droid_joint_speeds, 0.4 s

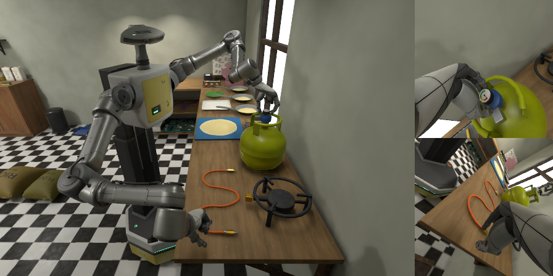R joints 24 61 -14 87 104 -82 -105, 596 -447 90, 38 13 -91, -32 95 0, 17, tips 15 27 134, 16 74 136, 7 47 80, -11 44 71. L joints 108 62 -104 122 66 -70 105, 654 174 331, -1 -1 -100, -96 -29 1, 44, tips 14 -20 134, 25 -80 135, 7 -81 135, -11 -44 71. Torso joints 717. Base. Camera 816 -849 732, -38 79 -49, 90 43 -3

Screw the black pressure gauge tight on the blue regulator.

[0.00, 0.00, 0.00, 0.01, 0.00, 0.00, 0.01, 0.84, 0.000, 0.000, 0.000, 0.000, 0.000, 0.000, 0.000, 0.000, 0.000, 0.000, 0.000, 0.000, 0.17, -0.59, -0.03, -0.59, 1.01, -0.94, 1.58, 0.57, 0.000, 0.000, 0.000, 0.000, 0.000, 0.000, 0.000, 0.000, 0.000, 0.000, 0.000, 0.000, -0.002, 0.000, 0.000, 0.000]
